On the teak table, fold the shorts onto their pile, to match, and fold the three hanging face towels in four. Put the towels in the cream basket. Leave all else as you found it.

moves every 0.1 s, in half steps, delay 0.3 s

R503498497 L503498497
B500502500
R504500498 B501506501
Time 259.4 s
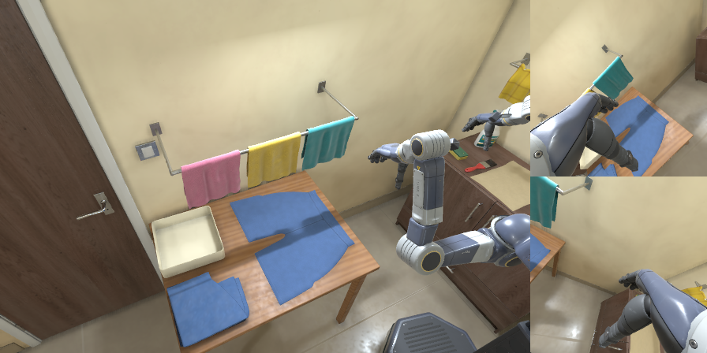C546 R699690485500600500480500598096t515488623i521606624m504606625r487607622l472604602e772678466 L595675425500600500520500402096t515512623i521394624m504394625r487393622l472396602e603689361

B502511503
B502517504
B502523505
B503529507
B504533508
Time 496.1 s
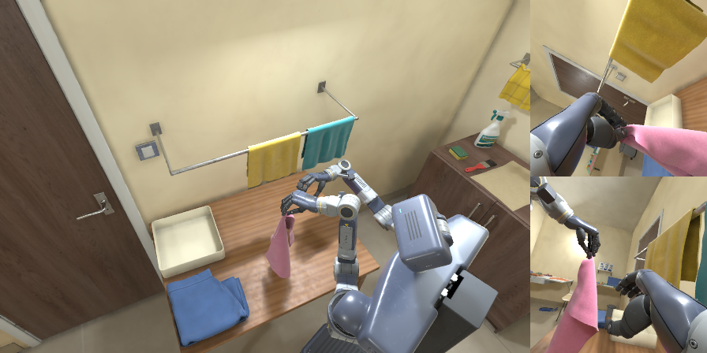C546 R545762476447550432436424494058t515510624i521583626m504583625r488584621l472586610e635785461 L517731431438579497565549442001t516463625i522448626m504447626r488453622l472451609e574775393

R498516496496500499500 L496498502493494504500
R500516494494502497500 L496498502493494504500
R500516494496504496500 L496498502492496503500
R500516494494506495500e510508493 L496498502492496503500
R498514496493506496500e510508493 L496498502493494504500
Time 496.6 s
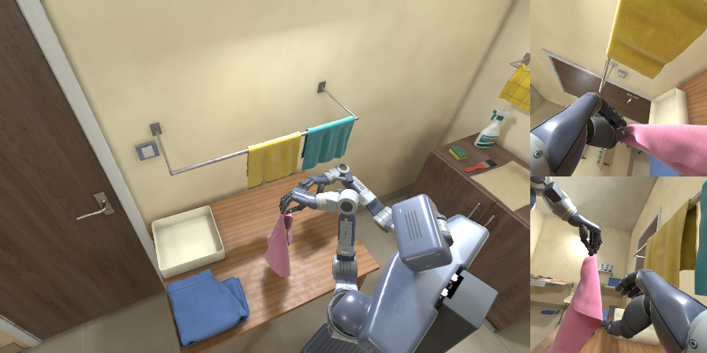C546 R545767475448548429436423496058t515510624i521583626m504583625r488584621l472586610e634786459 L516730432436576488566547441001t516463625i522448626m504447626r488453622l472451609e573774394

R498514496490506496500 L496498502492494506500
R500516494491506495500 L496498502490496505500
R498516493490508493500 L496498502492496503500
R498514493490510493500 L496498502492494503500
R500514492488510492500 L496498502492494503500
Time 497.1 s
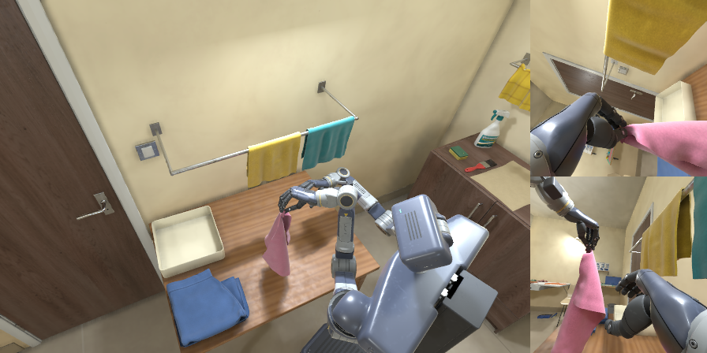C546 R544772475446545429433426505058t515510624i521583626m504583625r488584621l472586610e636789456 L515730433434572479567545441001t516463625i522448626m504447626r488453622l472451609e571773395

R500514492488510492500 L496498502493496504500
R498514493487512493500 L496498502493496504500e501496501
R498514493486514492500 L496500502492494503500
R500512492484512491500 L496498502492494503500
R500514492486512489500 L496498502493496504500
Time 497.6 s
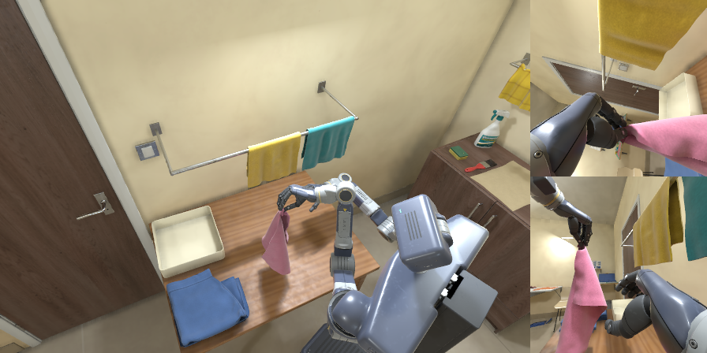C546 R544776474443541429429432518058t515510624i521583626m504583625r488584621l472586610e638794451 L514730434433568470569542441001t516463625i522448626m504447626r488453622l472451609e570772396

R498514490486514489500 L496498502492496503500
R498512490483516489500 L496500502492494503500
R498510490481516488500 L496498502492494503500
R498512490481516488500e515512473 L496498502493496504500
R498512490481516488500 L494498500493496504500
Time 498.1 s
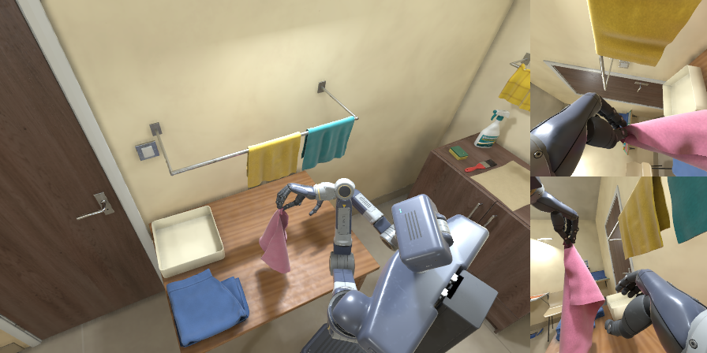C546 R543780473438537431427443536058t515510624i521583626m504583625r488584621l472586610e641799443 L513730435432563462570539441001t516463625i522448626m504447626r488453622l472451609e570770397

R500512489480516486500 L496500502492496503500
R498510487480516486500 L496498502492494503500
R498510487480516486500 L496498502492494503500
R497510489478518485500 L493498502492496503500
R497508489477518486500 L493498502492496506500
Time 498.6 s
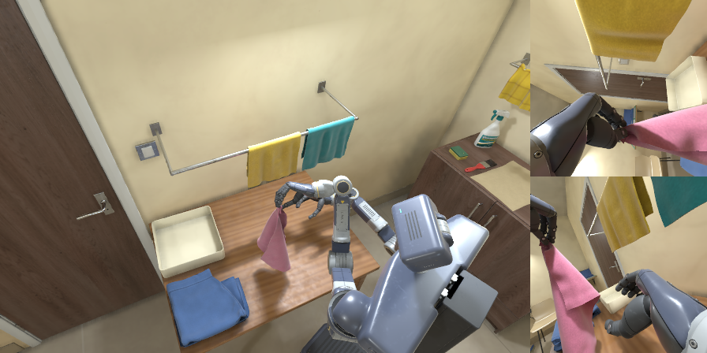C546 R543783471431532435428460557058t515510624i521583626m504583625r488584621l472586610e644803434 L511729436432557454572537441001t516463625i522448626m504447626r488453622l472451609e568769398

R498508487477518486500 L496500502492494506500
R498508487477518486500 L496500502492496503500
R497504489480514486500 L497498500493496502500
R498504490484512491500 L497498500496496502500
R500502492490508493500
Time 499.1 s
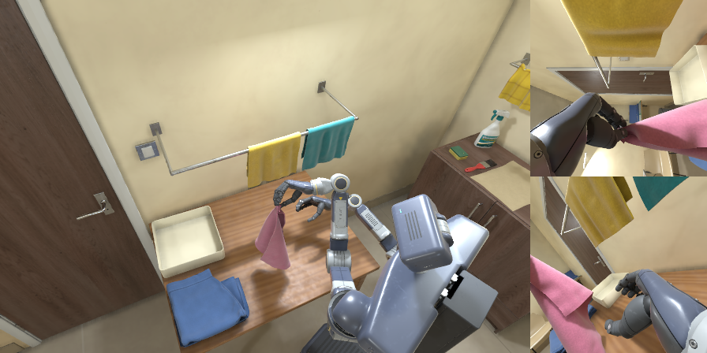C546 R542786468425528440435483574058t515510624i521583626m504583625r488584621l472586610e644806424 L510729437433551446573536442001t516463625i522448626m504447626r488453622l472451609e566768399

R500500494493504496500 L498498496499500501500
R498500496497502497500 L498498496
R500500497
L500500497
hold
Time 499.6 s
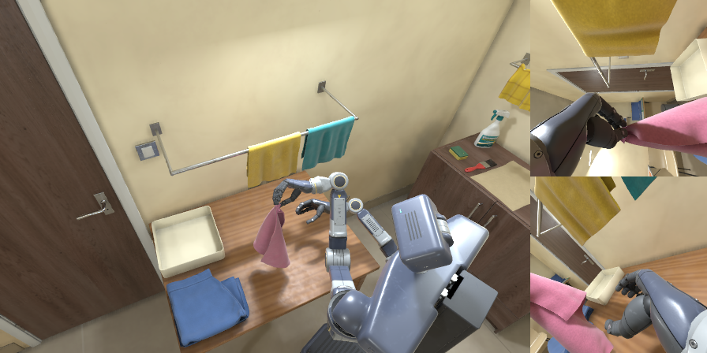C546 R541787467421526444442499582058t515510624i521583626m504583625r488584621l472586610e643808419 L509729438433547442574534442001t516463625i522448626m504447626r488453622l472451609e566768399

hold
hold
hold
hold
hold
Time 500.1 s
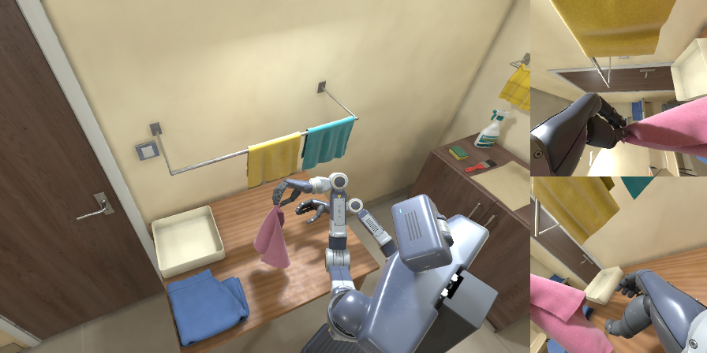C546 R541788467421526445443500582058t515510624i521583626m504583625r488584621l472586610e643808419 L509729438433547442574534442001t516463625i522448626m504447626r488453622l472451609e565768399

hold
hold
hold
R506500500501500499500t500505500i500496500m500495500r500495500l500497500 L501498499
R511502505503498497500 L504498501500498500500
R523502516507498496500t500501500i499500500m501500500l500496500 L509498508
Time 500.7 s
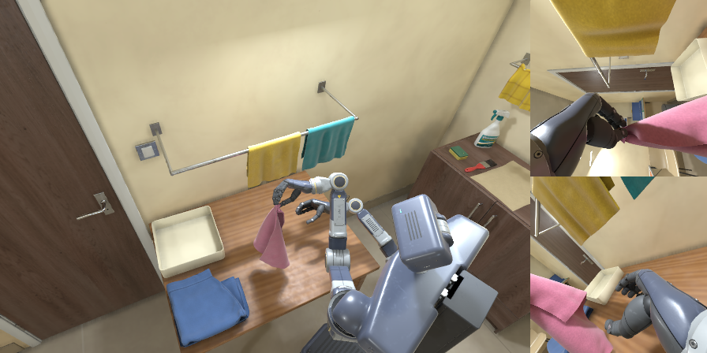C546 R541788467421526445443500582058t515510624i521583626m504583625r488584621l472586610e643808419 L509729438433547442574534442001t516463625i522448626m504447626r488453622l472451609e565768399

R533506526508498494500t501508499i499496499m500498499r500498500 L513498512501498499500
R543508533511496491500t500502500i500498500m500498500e523490528 L519498518
R552510538515496487500t500505500i500496500m500497500 L522498523503500497500
R555510541517496485500t500498500i501500500 L528498526504500496500
R553510540518496487500t500498500i500501500 L530498526504500496500
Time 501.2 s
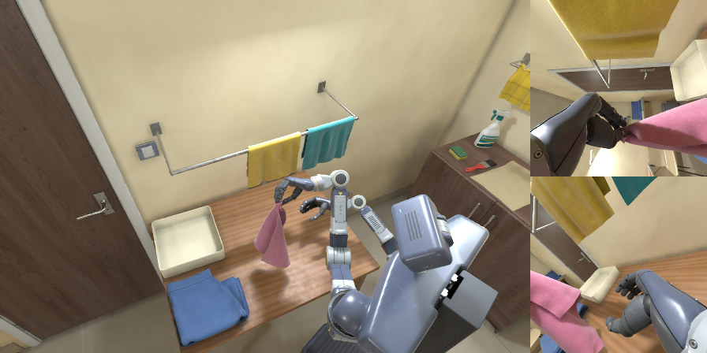C546 R547789472423532445441498581047t515517624i521578625m504579625r488579621l472581610e644807421 L511729441434548442575534443001t516463625i522448626m504447626r488453622l472451609e566766400

R553512540518496487500 L532498527506500497500
R552512535518496484500 L533498529507500496500
R550512534518498484500e528484523 L535498530507500496500
R549510533519498485500 L538498530507502496500
R549510530521498484500 L542500531511502494500
